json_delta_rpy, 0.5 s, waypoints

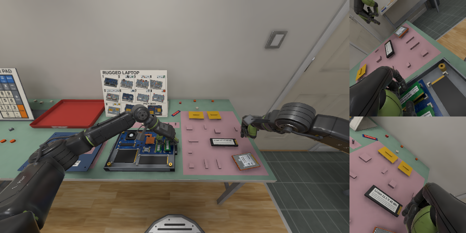R 431 -304 912, -3 -1 -100, 100 -1 -3, 0, tips 21 44 80, 17 48 125, 6 43 75, -10 41 66, -22 38 60. L 448 36 817, -1 1 -100, 1 100 1, 13, tips 17 -27 107, 18 -65 108, 6 -45 64, -10 -42 58, -22 -42 52. Base. Head 0 42. Camera 106 -1 1320, 74 0 -67, 0 -100 0

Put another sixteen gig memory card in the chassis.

{"right": {"position": {"x": -0.1, "y": 0.0, "z": -0.4}, "thumb": {"thumb_x": 0.1, "thumb_y": 0.2, "thumb_z": -0.5}, "index": {"index_x": -0.2, "index_y": -0.1, "index_z": 0.2}, "middle": {"middle_x": 0.0, "middle_y": -0.2, "middle_z": 0.2}, "ring": {"ring_x": -0.1, "ring_y": -0.4, "ring_z": 0.6}, "little": {"little_x": 0.1, "little_y": -0.1, "little_z": 0.6}}, "left": {"position": {"x": 4.9, "y": -0.9, "z": -5.9}, "rotation": {"roll": -0.3, "pitch": -2.8, "yaw": -3.9}, "grip": 0.00, "thumb": {"thumb_x": 0.0, "thumb_y": -2.3, "thumb_z": -1.6}, "index": {"index_x": 0.7, "index_y": 4.5, "index_z": -1.8}, "middle": {"middle_x": 0.0, "middle_y": 0.1, "middle_z": 0.5}, "ring": {"ring_x": -0.1, "ring_y": 0.2, "ring_z": 0.2}, "little": {"little_x": 0.3, "little_y": 0.0, "little_z": -0.1}}}
